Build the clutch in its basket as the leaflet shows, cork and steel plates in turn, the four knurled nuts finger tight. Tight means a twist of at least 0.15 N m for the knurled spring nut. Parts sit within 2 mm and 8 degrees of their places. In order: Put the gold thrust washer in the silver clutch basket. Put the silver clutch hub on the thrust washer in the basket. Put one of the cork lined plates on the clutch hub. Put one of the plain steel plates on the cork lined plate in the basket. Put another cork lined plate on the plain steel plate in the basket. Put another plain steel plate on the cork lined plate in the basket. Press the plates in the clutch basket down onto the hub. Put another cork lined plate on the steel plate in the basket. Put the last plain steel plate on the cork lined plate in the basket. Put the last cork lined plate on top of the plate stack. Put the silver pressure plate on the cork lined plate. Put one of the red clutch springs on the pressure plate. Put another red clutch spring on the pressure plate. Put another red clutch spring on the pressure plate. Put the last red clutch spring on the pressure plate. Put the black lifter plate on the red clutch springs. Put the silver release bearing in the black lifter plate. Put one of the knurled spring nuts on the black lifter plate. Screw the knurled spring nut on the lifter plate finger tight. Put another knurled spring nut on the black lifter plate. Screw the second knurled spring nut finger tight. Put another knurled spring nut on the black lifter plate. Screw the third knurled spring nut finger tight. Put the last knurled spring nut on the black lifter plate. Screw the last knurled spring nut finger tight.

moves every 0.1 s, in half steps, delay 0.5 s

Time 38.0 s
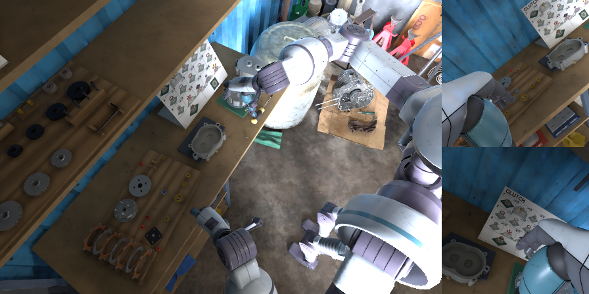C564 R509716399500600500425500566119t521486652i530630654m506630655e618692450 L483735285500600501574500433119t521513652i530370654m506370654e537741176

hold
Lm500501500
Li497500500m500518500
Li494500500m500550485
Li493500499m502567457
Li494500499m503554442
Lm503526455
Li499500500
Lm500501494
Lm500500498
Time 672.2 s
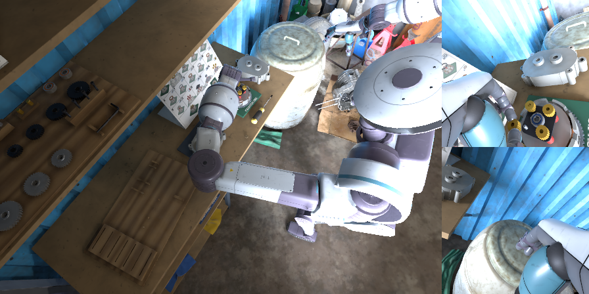C564 R642758514500600500432500573119t521486652i530630654m506630655e725626443 L503768461500600500512500401005t525461633i527426636m509444579e479700322

L500512498
L498516498
L498514498
L498514498
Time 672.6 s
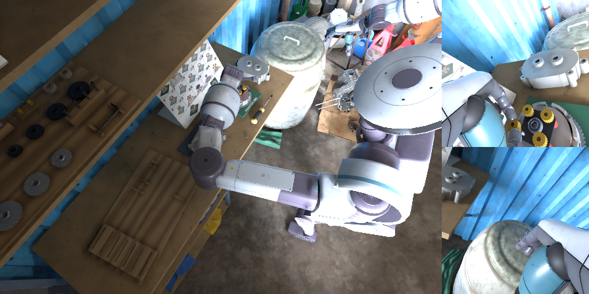C564 R642758514500600500432500573119t521486652i530630654m506630655e725626443 L504769463500600501513501401005t525461633i527426636m509444579e480702325

L500512498
hold
L500502500
hold
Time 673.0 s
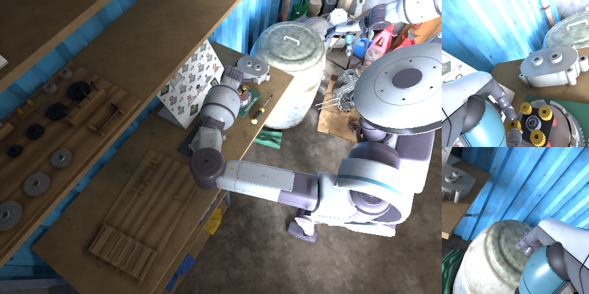C564 R642758514500600500432500573119t521486652i530630654m506630655e725626443 L504772463500600501513501401005t525461633i527426636m509444579e480703325

hold
Lt500497499i500503498
Lt499500500i500501500
Lt500501500i500499500
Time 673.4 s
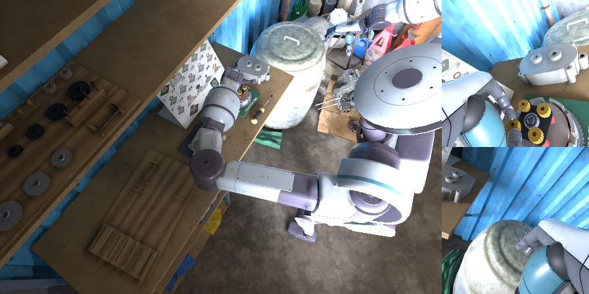C564 R642758514500600500432500573119t521486652i530630654m506630655e725626443 L504773462500600501513501401005t525461633i527426635m509444579e480704325

hold
Lt500501500i500499500
L500502500t500501500i500499500
Lt500502500i500498500
hold
L500494500
L500484500t500499500i499498500m500501506
L500480500500488500500t500498500m500500507e498480502
L504486497500468500500m500500507
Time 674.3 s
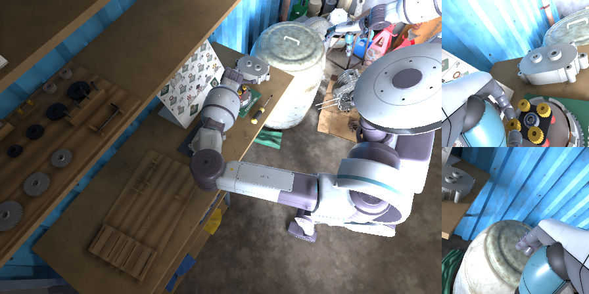C564 R642758514500600500432500573119t521486652i530630654m506630655e725626443 L504774462500600501513501401008t524463633i527424636m509444579e480705325

L505496495498444500500t500498500m500500507e507526517
L503498495498422500500m500501506
L504502497498404500500m500501505
L502500500498396502500m500500503
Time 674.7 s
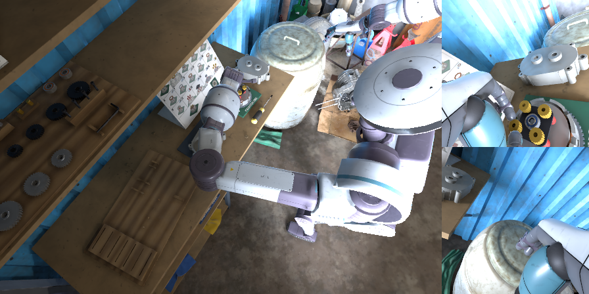C564 R642758514500600500432500573119t521486652i530630654m506630655e725626443 L504772462500600501514501401010t524464633i526422636m509445582e480704325

L504500501499394504500e535516593
L504500501499396504500e541498600
L506500499496396503500e548498605
L504498501496394503500e552472606
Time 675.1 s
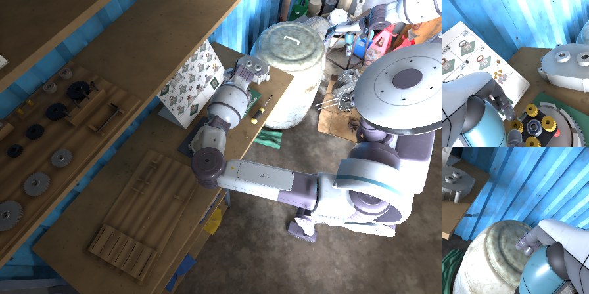C564 R642758514500600500432500573119t521486652i530630654m506630655e725626443 L504770461501600500555499417008t524462633i526421636m509446590e481707328

L506504501494404503500e550456597
L502502502494424503500e545458579
L502506500496448501500
hold
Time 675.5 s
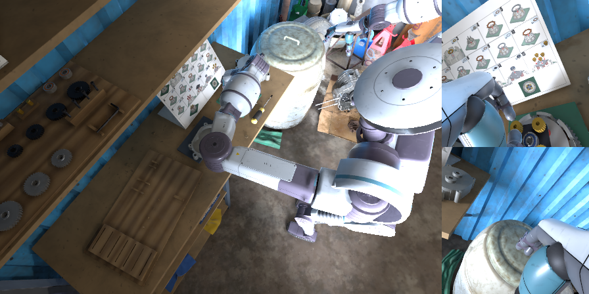C564 R642758514500600500432500573119t521486652i530630654m506630655e725626443 L505770461501600501597499476008t524462633i526421636m509446592e487710344

L500502498498494500500
L500500500
hold
hold
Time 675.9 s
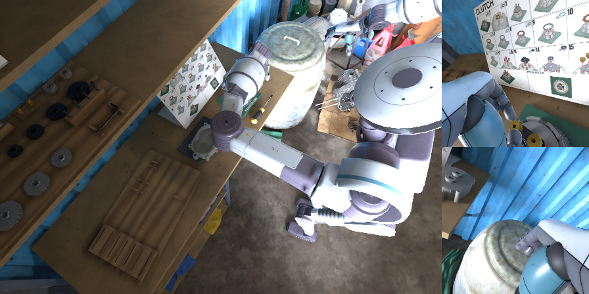C564 R642758514500600500432500573119t521486652i530630654m506630655e725626443 L505771461500600500593500537008t524462633i526421636m509446592e496704361

Lt500499500i500502500
Lt500496500i501505500
Li501505500
Lt500501500i500501500
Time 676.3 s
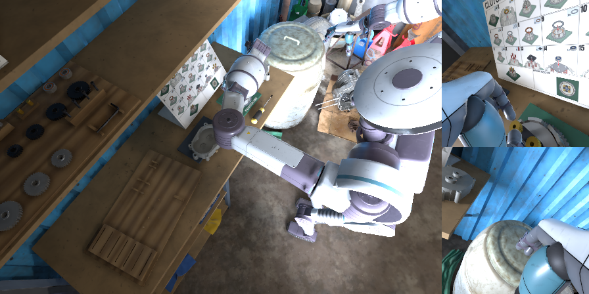C564 R642758514500600500432500573119t521486652i530630654m506630655e725626443 L505771461500600500590500543008t524462633i526421636m509446592e498705364

Lt500498499i500503498m500500499
Lt501495497i501505496m500500496
L500500500500502500500t501492496i502508496
L500500500500520500500t501494498i501505498m500500496e490484490
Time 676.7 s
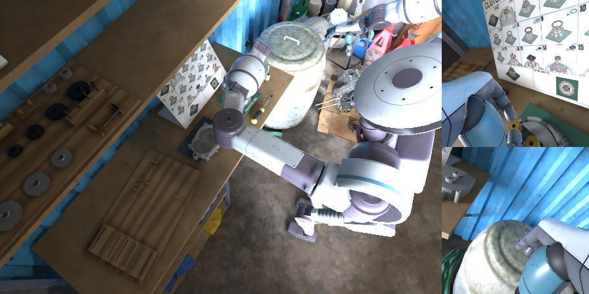C564 R642758514500600500432500573119t521486652i530630654m506630655e725626443 L506771461500600500590500543005t524461633i526424636m509446592e498705364

L498502502500544500500t500497499i500503499m500500496
L496502501500574500500m500500496
L496502501500596500500e453464421
L496502501502608500500m500500499
L496502501502612498500e448474396
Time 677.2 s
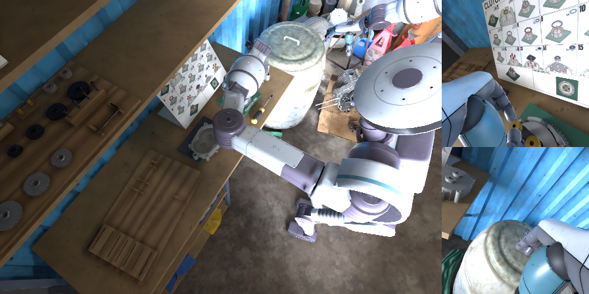C564 R642758514500600500432500573119t521486652i530630654m506630655e725626443 L506771461500600500591500542004t524460633i527425635m509445589e498705364

L496504501502612498500
L498504500502610498500e462492403
L498502500504598497500t500496499i501505498
L498502502503584495500e484482444
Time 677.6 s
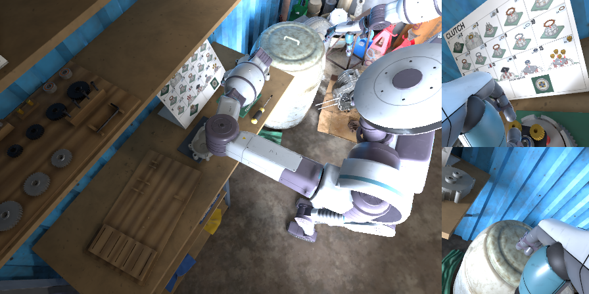C564 R642758514500600500432500573119t521486652i530630654m506630655e725625443 L505771462499600499599501486004t525459632i527425635m509445585e492698355

L498504502501576496500t500495499i501506498m500500498e489478461
L498502502502570498500
L498504502502564498500t500494498i501507497m500499497e495506483
L498504502504560497500
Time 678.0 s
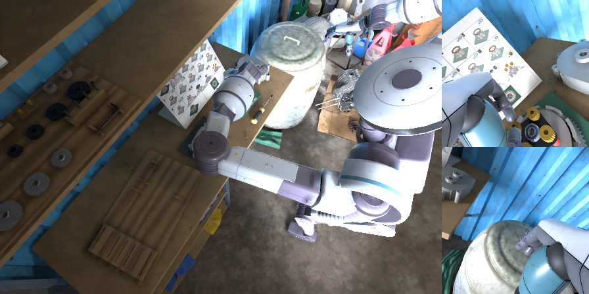C564 R642758514500600500432500573119t521486652i530630654m506630655e725625443 L505771462498600498560500420004t525459632i527425635m509445585e483694336

L498504502501560496500t501493497i502508496m500499497
L500504502501560496500e501540504
L501504504500560498500
L500504502500560498500e508552523
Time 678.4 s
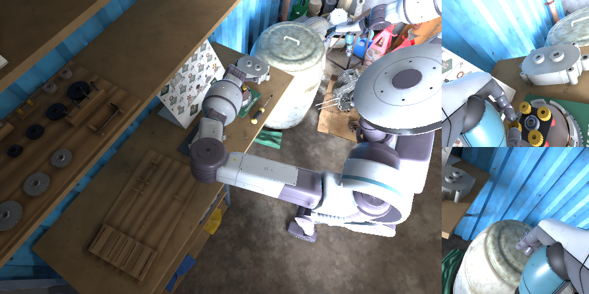C564 R642758514500600500432500573119t521486652i530630654m506630655e725625443 L505771462499600499512499401004t524459633i527425635m509445583e480690328

L500504502500564498500
L501504504500574498500
L503504504500584498500e529544572
L503504504498594500500
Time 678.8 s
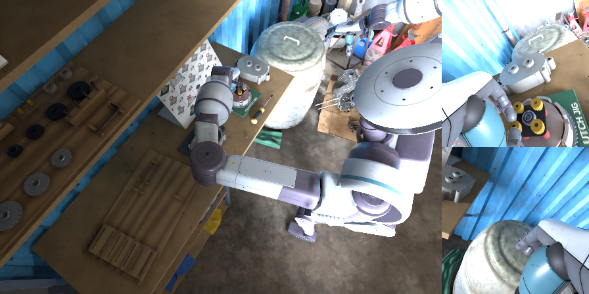C564 R642758514500600500432500573119t521486652i530630654m506630655e725626443 L505771463500600501470501405004t525459632i527425635m509444580e480695327

L505504503498604500500
L505502503498612500500e566502630
L504502501498614500500
L504502501496614501500e586478627
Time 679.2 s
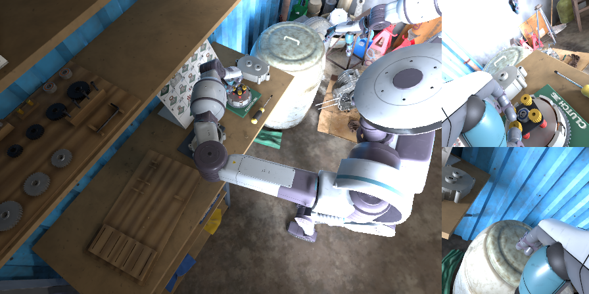C564 R642758514500600500432500573119t521486652i530630654m506630655e726626443 L505771463500600501428501430004t525459632i527425635m509444580e483706334

L504502499496612503500
L504502499496596503500
L504502499494574503500e554480561
L502502500496546503500
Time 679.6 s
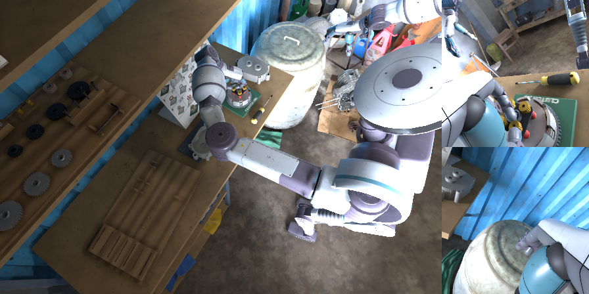C564 R642758514500600500432500573119t521486652i530630654m506630655e725626443 L505771463501600502401501487004t525459632i527425635m509444580e492711354

L502502500496520503500
hold
L500502500
Lt500493498i500507497m500500499
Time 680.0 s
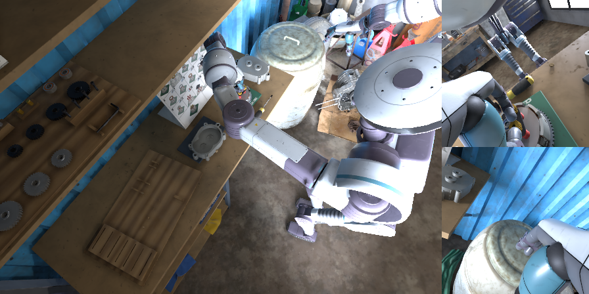C564 R642758514500600500432500573119t521486652i530630654m506630655e725626443 L506771463502600502424501565004t525459632i527425635m509444580e507707375

Lt500497499i500503499
Lt501500500i501500500m500500501
Lt501501500i501499500m500500501
hold
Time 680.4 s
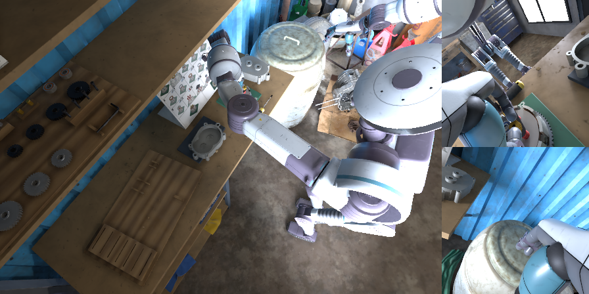C564 R642758514500600500432500573119t521486652i530630654m506630655e725625443 L506771463501600500434501575004t525459632i527425635m509444580e511705380

Lt500502500i500498500
Lt500503500
Li500498500
Lt499501500i499498500m500501504
L500498500500484500500t499500501m500501507
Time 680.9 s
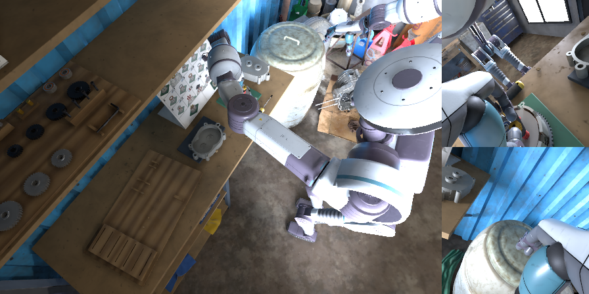C564 R642758514500600500432500573119t521486652i530630654m506630655e725625443 L506771463501600500434501575004t525459632i528424635m509444580e511705380

L500494502500462500500t499500501m500500507
L496494501500432500500i499500500m500500507e459510455
L494496501502406500500m500500506
L494498499502392500500e420518399
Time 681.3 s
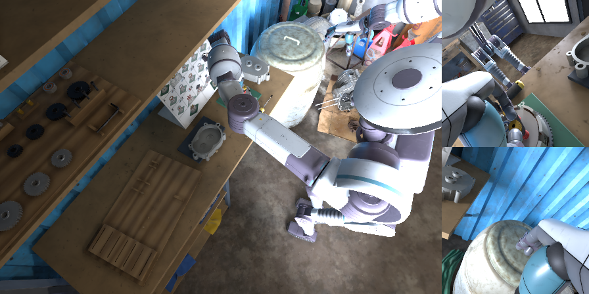C564 R642758514500600500432500573119t521486652i530630654m506630655e725625443 L506772463501600499434501575008t525462632i528423635m509444580e511705380

L493498497502388498500
L495498497504386497500m500500501e421514368
L498500498504386497500
L498498498504394497500e441488379
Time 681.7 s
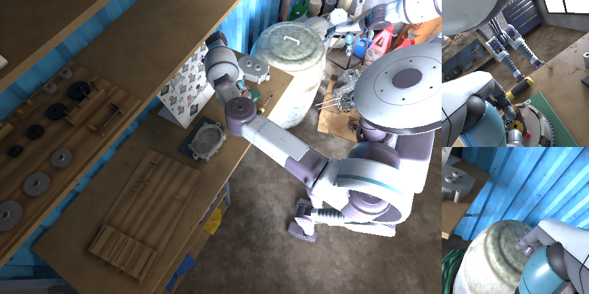C564 R642758514500600500432500573119t521486652i530630654m506630655e725625443 L506771463500600499417500555009t524462633i527421635m509445588e507706376

L500498498506404497500e453470399
L500496498506414499500e465444417
L500496498506426499500
L499498496504436499500e486432456
